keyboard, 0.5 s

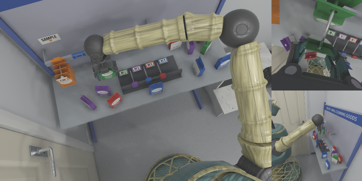R -186 911 423, 0 100 0, 96 0 29, 69. Camera 1115, -5 94 34, 100 5 0

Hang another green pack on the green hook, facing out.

> a11 r1 w36 x2
